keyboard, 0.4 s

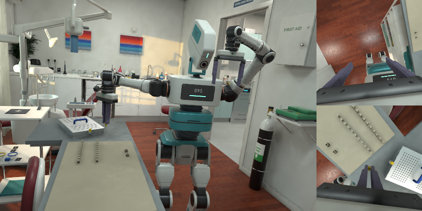R -265 377 1177, 0 100 0, -81 0 58, 12. L 372 98 1148, 0 100 0, -99 0 -11, 128. Base. Camera 497, 2 21 98, 100 -9 0

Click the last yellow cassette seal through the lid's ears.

R> a67 w66 x11
